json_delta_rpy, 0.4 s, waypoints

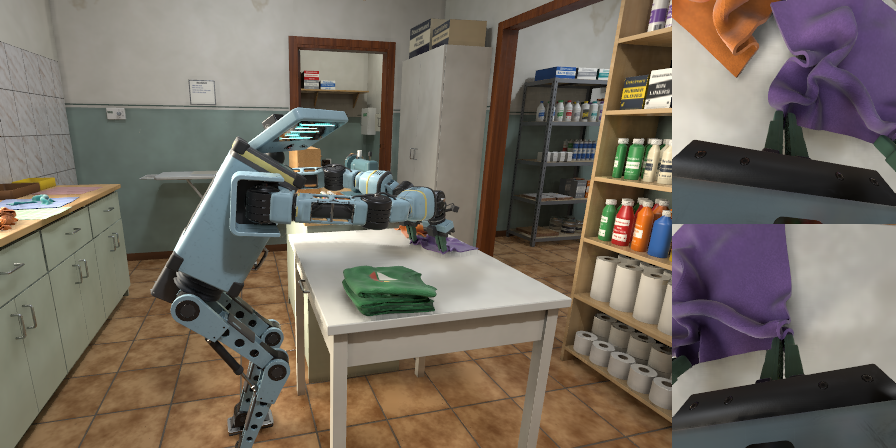R 751 -126 850, 34 13 -93, 34 -94 -1, 5. L 699 23 851, 30 11 -95, 36 -93 1, 5. Base. Camera 7 -1364 1291, 24 94 -25, 97 -25 1

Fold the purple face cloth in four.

{"right": {"position": {"x": -41.2, "y": 0.5, "z": 46.0}, "rotation": {"roll": -0.8, "pitch": 1.3, "yaw": -6.0}, "grip": 0.00}, "left": {"position": {"x": -29.1, "y": 10.3, "z": 46.5}, "rotation": {"roll": 0.9, "pitch": -1.5, "yaw": -7.6}, "grip": 0.06}}
